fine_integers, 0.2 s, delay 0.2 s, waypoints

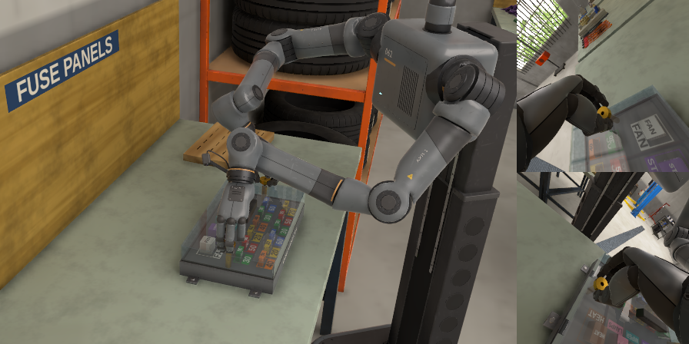R 419 -120 104, 0 0 -100, -86 52 0, 22, tips 16 27 124, 25 67 125, 6 64 124, -14 43 56. L 591 154 106, -1 1 -100, -40 -91 -1, 24, tips 17 -27 124, 25 -66 125, 6 -67 125, -13 -40 67. Base. Camera 884 1236 872, -28 -84 -46, -96 28 5
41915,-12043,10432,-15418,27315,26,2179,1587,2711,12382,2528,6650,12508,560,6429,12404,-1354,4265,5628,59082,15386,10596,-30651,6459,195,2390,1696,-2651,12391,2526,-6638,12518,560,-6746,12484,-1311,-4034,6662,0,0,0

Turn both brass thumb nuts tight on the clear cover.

41883,-12143,9952,-14562,27753,28,770,1884,3914,12081,2431,5975,12316,560,6093,12226,-1333,4195,5695,59141,15432,10488,-26900,16076,188,764,1796,-3831,12075,2526,-6187,12305,560,-6361,12275,-1311,-4034,6363,0,0,8
